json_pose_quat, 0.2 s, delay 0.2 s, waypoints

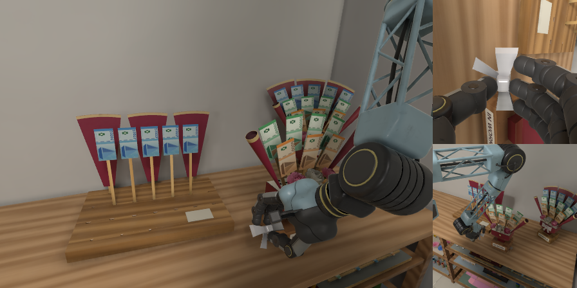R 511 -105 137, 66 3 -75, 74 -15 65, 13, tips 0 -21 175, 30 19 178, 0 15 178, -30 23 177. Base. Camera 188 232 490, 82 -47 -33, -49 -87 3
{"arm": {"position": [0.511, -0.105, 0.137], "rotation": [0.221, 0.707, 0.613, 0.277], "gripper": 0.013, "thumb": [0.000, -0.021, 0.175], "index": [0.030, 0.019, 0.178], "middle": [0.000, 0.015, 0.178], "ring": [-0.030, 0.023, 0.177]}, "base": [0.000, 0.000, 0.000]}

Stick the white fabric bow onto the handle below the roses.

{"arm": {"position": [0.477, -0.168, 0.148], "rotation": [0.325, 0.658, 0.571, 0.368], "gripper": 0.001, "thumb": [0.000, -0.018, 0.174], "index": [0.030, 0.017, 0.177], "middle": [0.000, 0.011, 0.177], "ring": [-0.030, 0.023, 0.178]}}
